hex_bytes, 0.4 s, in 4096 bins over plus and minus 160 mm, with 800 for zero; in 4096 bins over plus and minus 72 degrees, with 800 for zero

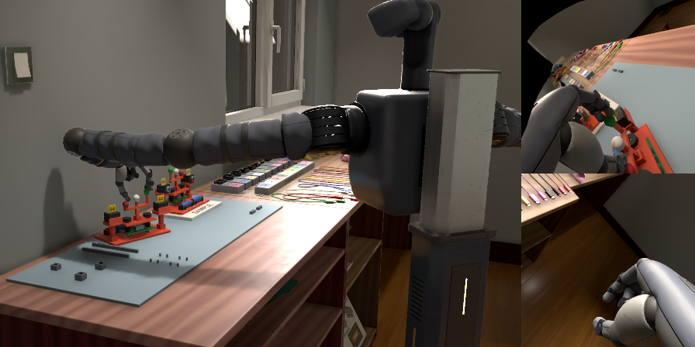R 624 340 2135, 9 100 -1, 23 -1 97, 13, tips 15 27 124, 15 66 126, 7 44 74, -10 40 66, -22 39 60. L -331 413 1671, 23 95 22, -70 31 -64, 53, tips 15 -15 124, 24 -83 126, 6 -83 125, -10 -41 66, -21 -39 59. Base. Camera 551, 0 21 98, 100 -2 0

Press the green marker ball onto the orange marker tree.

800800800800800800DFF80080080080080080080080080080080080080080080080080080080080080061F7FA8257FF8078047F2800800800800800800800800800800800800
